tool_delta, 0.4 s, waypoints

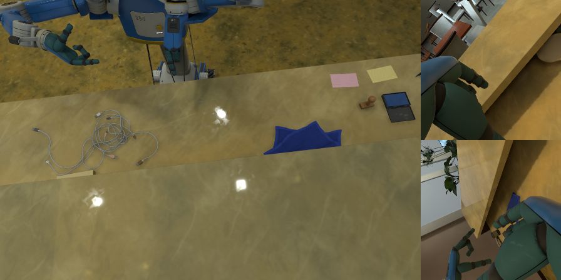R -421 685 584, 88 -48 -3, 41 78 -46, 72, tips 15 -12 123, 15 105 124, 6 44 74. L -141 730 568, 0 100 0, 9 0 100, 72, tips 15 12 123, 15 -105 124, 6 -43 74. Base. Camera 1226, -4 93 36, 100 5 0

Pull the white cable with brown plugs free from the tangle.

R625513394564612587499t500500500i500500501m500500500 L500500500500500500501t500500500i500500500m500500500
